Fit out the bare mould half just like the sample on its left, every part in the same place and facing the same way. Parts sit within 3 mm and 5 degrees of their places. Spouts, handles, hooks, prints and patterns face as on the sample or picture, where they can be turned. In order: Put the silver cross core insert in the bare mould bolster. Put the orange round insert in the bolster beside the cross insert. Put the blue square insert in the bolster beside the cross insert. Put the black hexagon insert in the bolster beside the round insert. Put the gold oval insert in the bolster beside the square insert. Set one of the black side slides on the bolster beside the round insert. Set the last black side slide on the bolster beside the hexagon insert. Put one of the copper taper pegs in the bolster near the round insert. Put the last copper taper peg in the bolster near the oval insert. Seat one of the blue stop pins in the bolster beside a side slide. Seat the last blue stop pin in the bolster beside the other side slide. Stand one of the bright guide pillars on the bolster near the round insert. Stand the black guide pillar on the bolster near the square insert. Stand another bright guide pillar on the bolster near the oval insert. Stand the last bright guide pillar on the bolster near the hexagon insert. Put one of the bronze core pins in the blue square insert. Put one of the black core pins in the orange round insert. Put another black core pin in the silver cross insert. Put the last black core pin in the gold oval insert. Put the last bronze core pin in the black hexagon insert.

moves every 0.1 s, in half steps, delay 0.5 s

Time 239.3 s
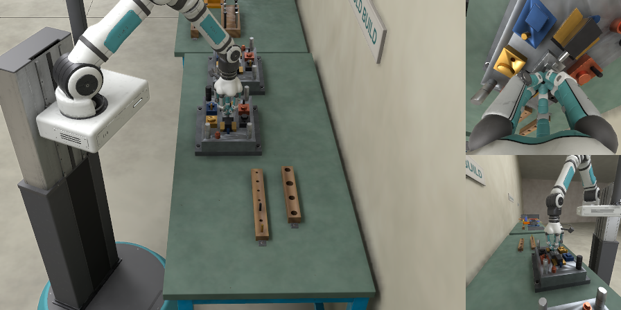C539 R499795679499600500597501477001t500491647i508497647m505506647r495507646l492497647e446655638

Rt500499500i501500500m500501500r500501500l499500500
hold
Rt500500499i500500499m500500499r500500499l500500499
R498496499t500499499i500499499r499500499l500500499
R497480497t500496499i504498499m503503499r497503499l496499499
R500464492t500492499i508497499m506507499r495507500l492497499
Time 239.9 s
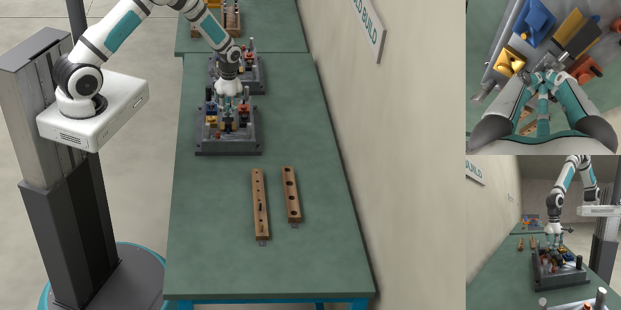C539 R499794679499600500597501477004t500489648i510497648m506508648r494508647l490497648e446655638

R508454462t500490499i511497499m508510498r494509500l489497499
R517458428t500494500i507498500m505507500l493498500
R522474404
R525490395
R527498392
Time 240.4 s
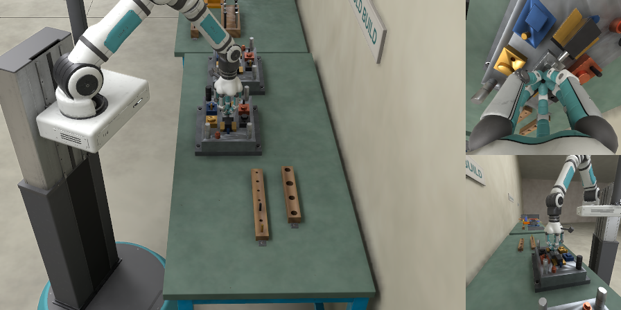C539 R499792679499600500597501477010t500486647i513496647m507510647r492510646l488496647e444652637

R527498392
R524498391
R524498391
R524498391
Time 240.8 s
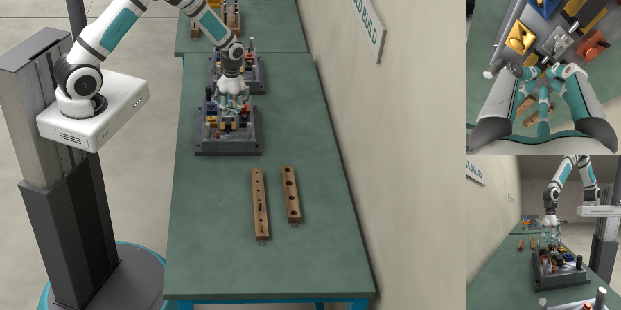C539 R503785663499600500597501477027t500478647i520493646m513517646r487517646l480494646e445646626

R526498390
R526498390
R525498393499500498500
R525498393
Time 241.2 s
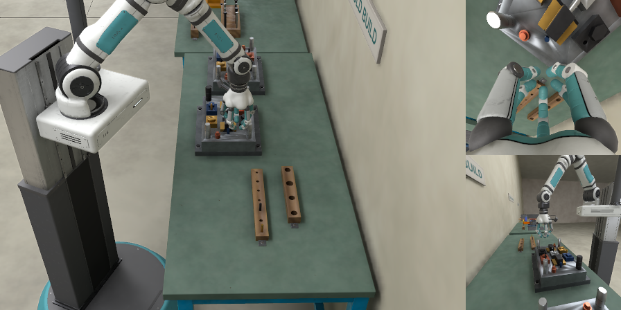C539 R509785639499600500597501477028t500478647i521493646m513518646r487518646l480494646e448644615

R524498391
R524498391
R525500393
R525506393
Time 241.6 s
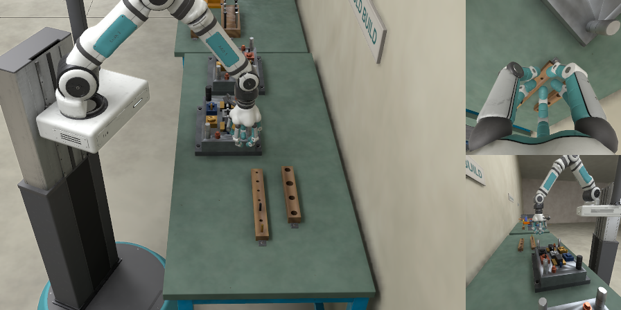C539 R515785616499600500597501477028t500478647i521493646m513518646r487518646l480494646e451644603

R524518397
R519542417
R514564440
R505564467
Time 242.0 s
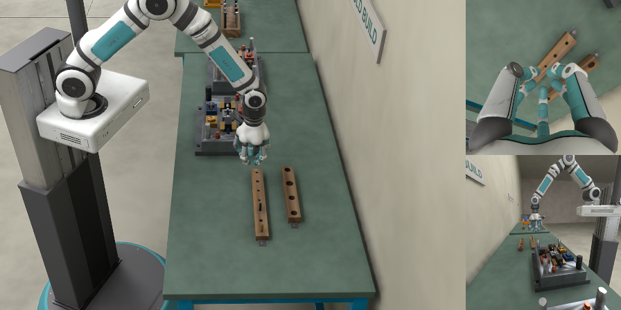C539 R521785592500600500597501477028t500478647i521493646m513518646r487518646l480494646e454647592

R500548487
R498524499
hold
hold
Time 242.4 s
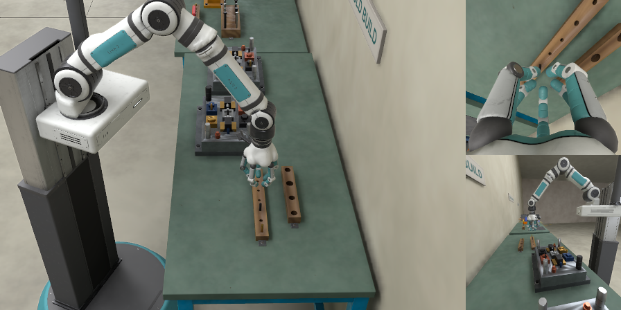C539 R526792572499600500597501477028t500478647i521493646m513518646r487518646l480494646e460656583

hold
R498498499
R498506499t500504500i497501500m498498500r502498500l503501500
R498520499t500505500i496501500m497496500r503497500l504501500
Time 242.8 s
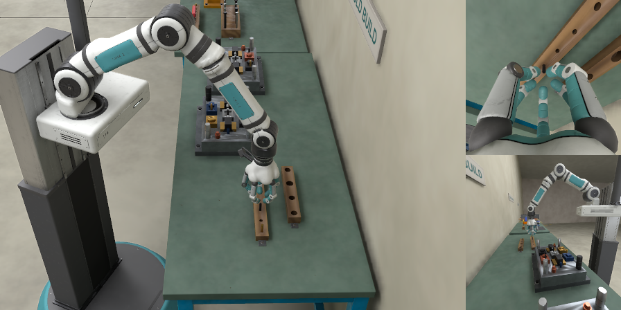C539 R527801569500600500597500477028t500478647i521493646m513518646r487518646l480494646e463660581

R498530499t500505500i496501500l504501500
R498530499t500505500i495501500m497496500r502496500l504501500
R498524501t500505500i495502500m497496500r502496500l504501500
R498516501t500505500i495502500m497496500r502496500l505502500
R498508499t500505500i495502500m497496500r503496500l505502500
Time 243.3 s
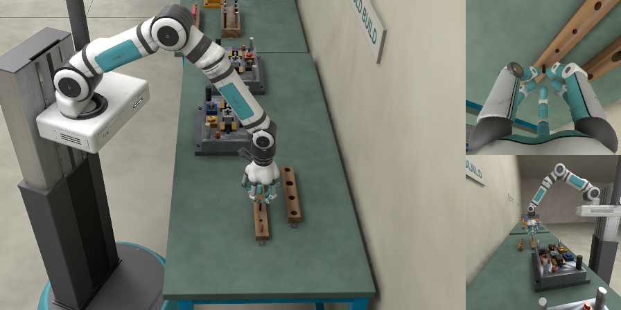C539 R527802569500600500597500477025t500480647i519494646m512517647r488517646l481494646e464661581

R498502499t500505500i495502500m497496500r503496500l505502500
Rt500506500i494502500m497495500r503496500l505501500
Rt500507499i493502500m496494499r503496499l506502499
Rt500502498i492502500m497496500r503496499l508502501
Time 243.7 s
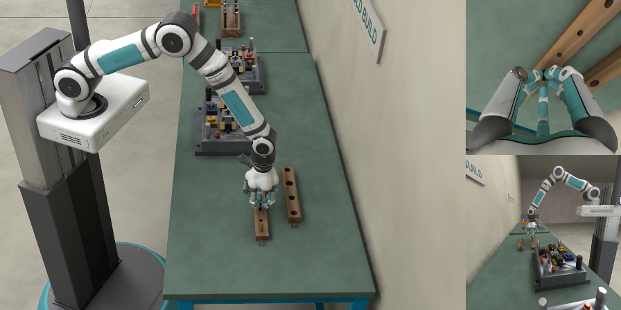C539 R527809569500600500597500477014t500487647i514495647m509512647r490513646l485495647e466665581

Rt500507496i488503496m495492495r505494496l510503497
Rt500515490i481506485m488482485r511484487l519506485
Rt500522485i472509475m482475476r517477478l529510473
Rt500518489i477507481m485480482r514481484l523508480
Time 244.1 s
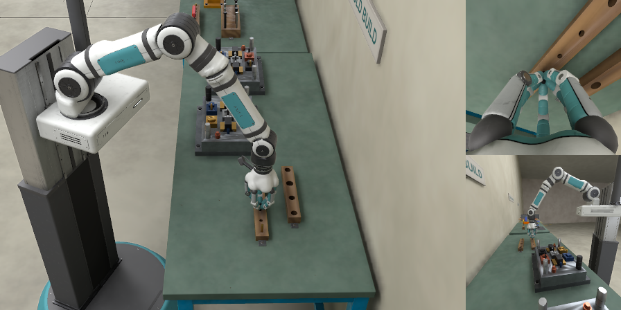C539 R527810569500600500597500477006t500491648i511497649m507510648r493510647l489497648e466666581

Rt500516490i479507484m486481484r513483485l522507482
Ri480507485
R498490499r514483485
R498478499
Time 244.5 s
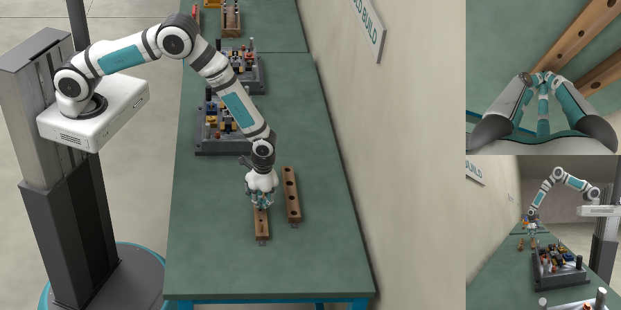C539 R527810569500600500597500477003t500492647i508498648m506508648r493508647l491497648e466666581

R496458499
R495434504
R492416515
R484408532
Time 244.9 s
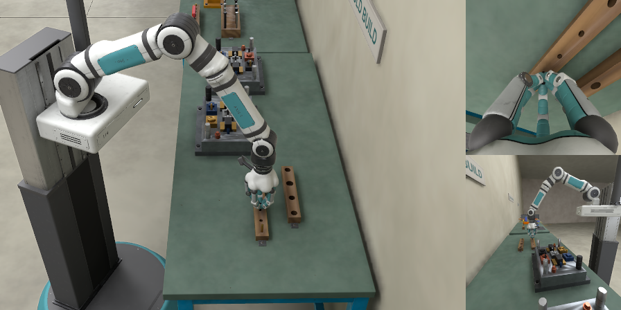C539 R527810569500600500597500477002t500493647i508498647m505508647r493508646l491497647e466665581

R474418553t500517490m485481483r515482485l524507482
R466438575t500518489i478508483m484479481r515481483l525508481
R459462589t500520487i475508481m482477479r517478481l528509478
R458480598t499521486i474509479m482476477r518477479l529509476
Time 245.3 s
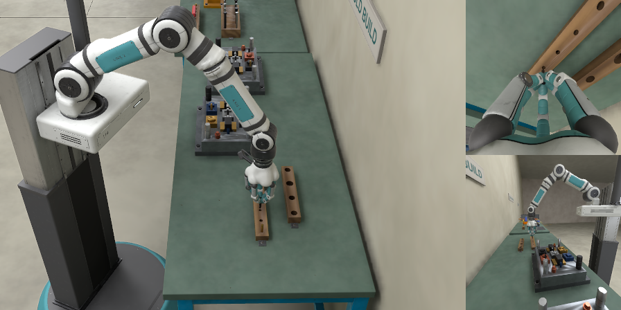C539 R527799570500600500597500477002t500493647i508498647m505508647r493508646l491497647e460656582

R457492600t499522485i473509478m481475475r519476477l530509475
R456498598
R456498598
R457498600
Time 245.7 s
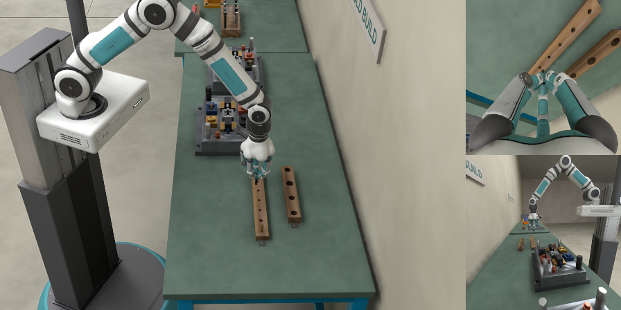C539 R521783584500600500597500477002t500493647i508498647m505508647r493508646l491498647e451645591

R455498601
R454498599
R454498599
R457498600t499521485i474509479l530509474
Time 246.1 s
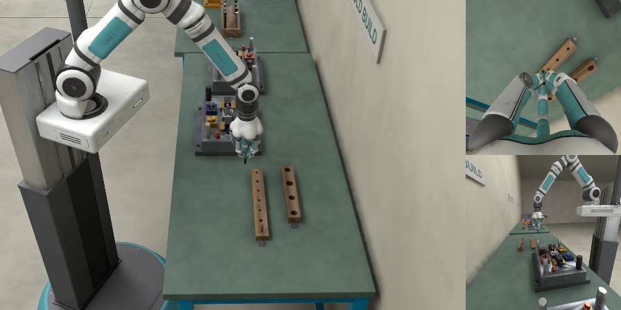C539 R512782605500600499597500477002t500493647i508498647m505508647r493508646l491497647e447640601

R457498600
R456498598
R454498599
R455498601
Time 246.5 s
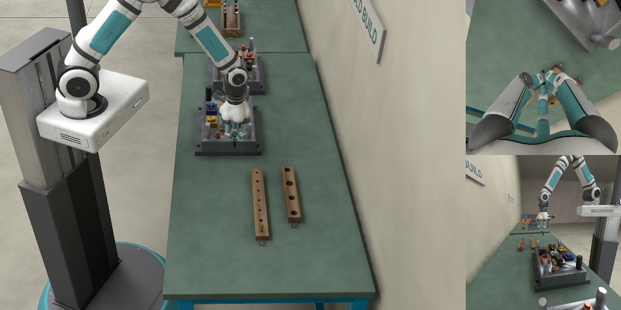C539 R503782628500600499597500477002t500493647i507498647m505508647r493508646l491498647e442639612

R456498598
R459498593
R466504577t499521486i475509480m480476475r519477477
R477512550
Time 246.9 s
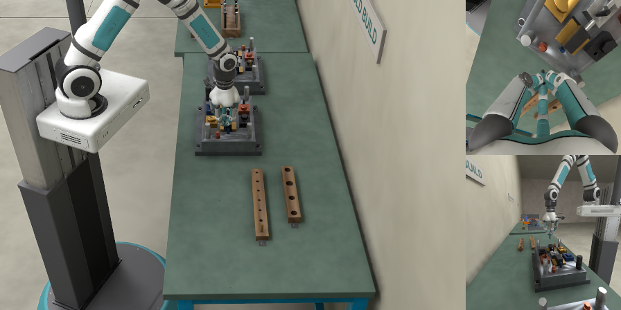C539 R494782650500600499597500477002t500493647i508498647m505508647r493508646l491498647e438639622

R488514522
R495506506
hold
Rt499521486l530510474
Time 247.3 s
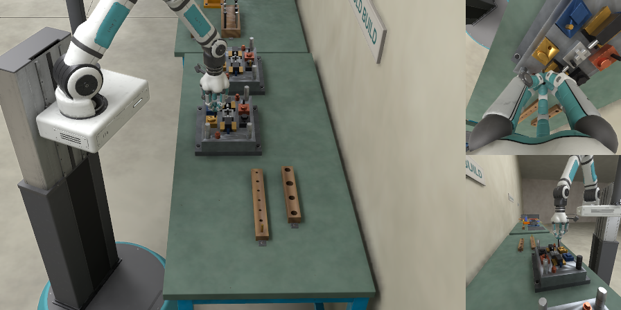C539 R485782671500600499597500477002t500493647i508498647m505508647r493508646l491498647e434641632

Rt499521486
R498502501501500498500t499521486
R496508501505500494500t499521486
R496512499505500494500t499521486
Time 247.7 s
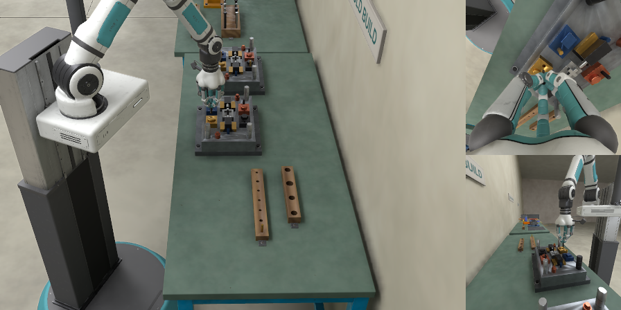C539 R483785676500600500597500477002t500493647i508498647m505508647r493508646l491497646e434642634

R497514497t499521486
R498516499t498521486i475508481
R498514499t498521486
R498510499t498521486m479476475r520477477
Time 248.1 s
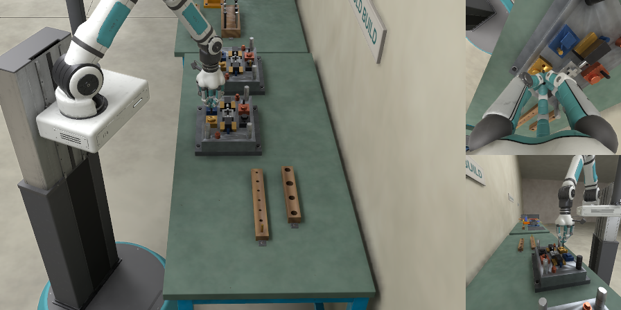C539 R483785676501600501597499477002t500493647i508498647m505508647r493508646l492498646e434642634

R498508499t498521486
R499506498t498520486
Rt498520486
R498500499t498520486i476509481
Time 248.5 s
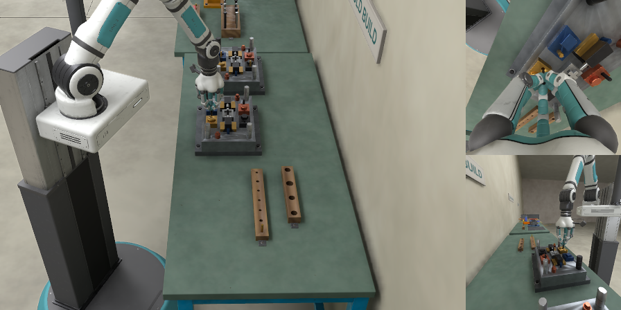C539 R483789676503600502597498477002t500493647i508498647m505508647r493508646l492498646e436644635

Rt498520486
Rt498520486r520476476
R497504497t498520487
R497514497t498520487i476508482
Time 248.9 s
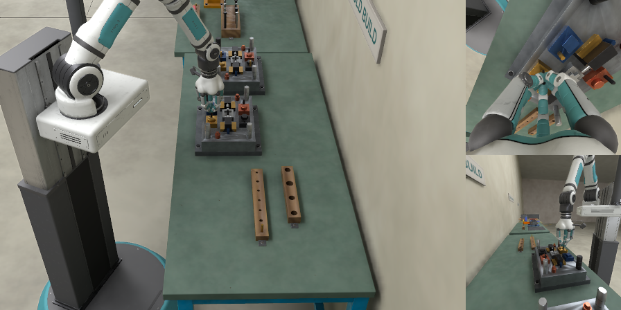C539 R483791676503600502597498477002t500493647i508498647m505508647r494508646l492497646e436645636

R497520497t498520486l530511473
R497524497t498520487m479475475
R497518497t498520487
R497510497t498520487
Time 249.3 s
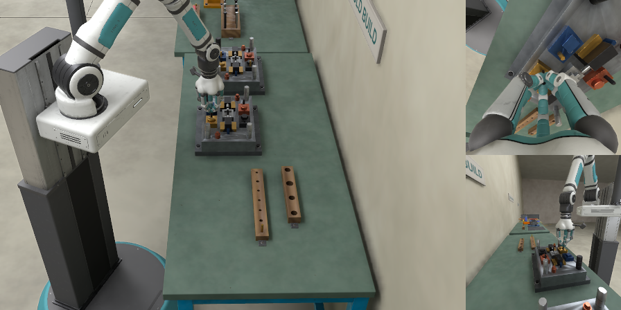C539 R483791676503600502597498477002t500493647i508498647m505508647r494508646l492497646e436645636

Rt498520486
Rt498520486m479475474
R497508497500500500500t498520487
Rt498520487
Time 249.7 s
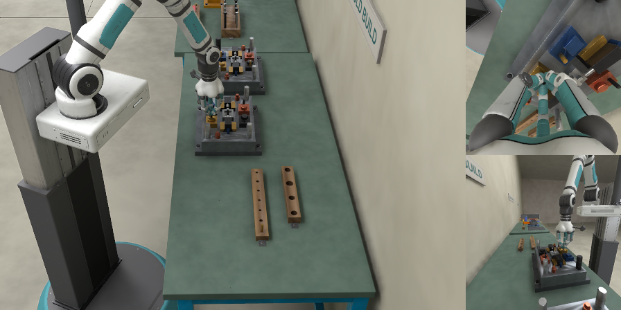C539 R483795676503600502597498477002t500493647i508498647m505508647r494508646l492497646e438647637

Rt498520487i477508482
Rt498520487
Rt498520487
Rt498520487i477508483
R498506499t499510494i488504492m488486489r511487489l517506488
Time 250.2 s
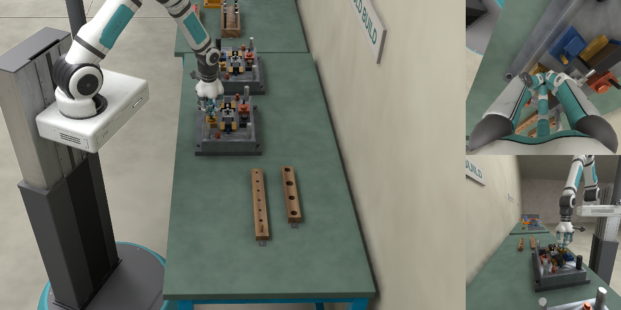C539 R483795676503600503597497477002t500493647i508498647m505508647r494508646l492498646e438647637

R498500499t500500499i499500500m500499500r500499500l501500500
R498498499t500499500i501500500m500501500r500501500l499500500
hold
Rt500500499i500500499m500500499r500500499l500500499
Rt500499499i501500499m500500499r500500499l500500499
R499490498t500495499i504498499m502503499r498503499l496499499
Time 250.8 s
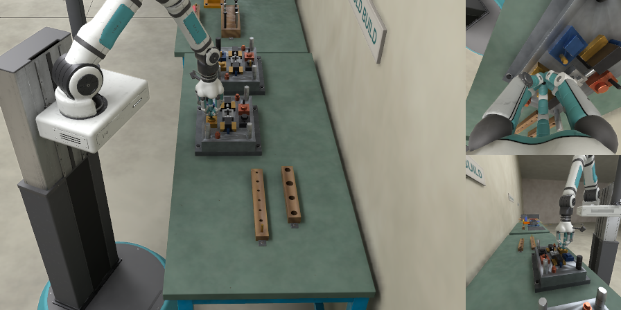C539 R483794676503600502597497477004t500492647i509498648m506509648r493508646l491497647e438647637

R499474498t500490500i509497499m504506499r495508500l491497500
R504456484t500489500i510496500m507509499r493510500l489496500
R511444459m505506500r495507501l492497501
R520450432r498503500l497499500
R528470411i501499500r501500500
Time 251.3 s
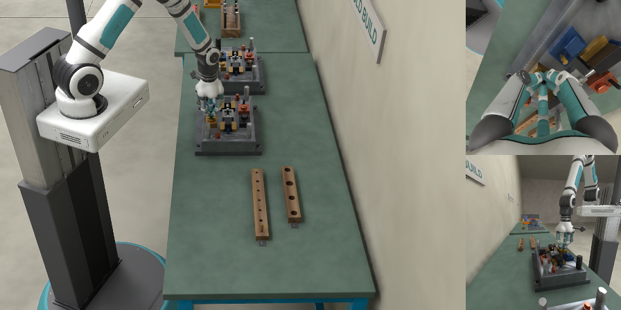C539 R483794676503600502597498477009t500489646i511497647m507511647r492511646l489496646e438646637

R533488401498500501500r501498500
R535496400m500499500
R533500401
R533500399498500501500
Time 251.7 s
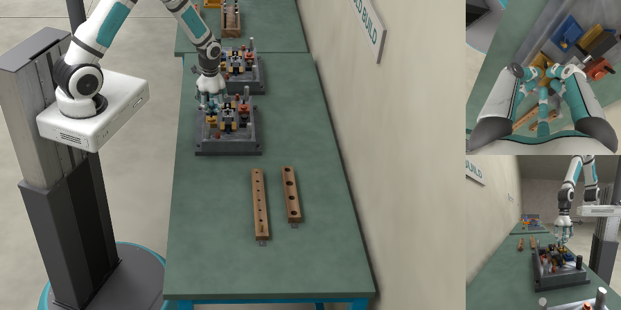C539 R485784668503600503597497477029t500479646i520494647m513518646r486519646l479493646e434639629

R532498397
R533498399
R531498399498500501500
R531498399
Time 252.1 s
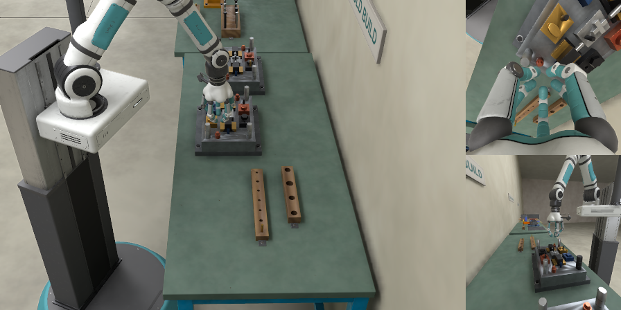C539 R493783647503600502597498477027t500478646i520493647m513518647r487517646l480493646e437637619

R533498399
R533498401
R533498401498500501500
R533498399
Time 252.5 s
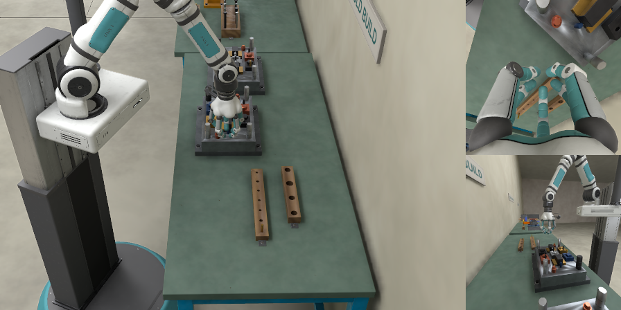C539 R500783625502600502597499478027t500478646i520493647m513517647r487517646l480493646e441637608

R531498399498500501500
R531498399
R533498401
R533498399498500501500
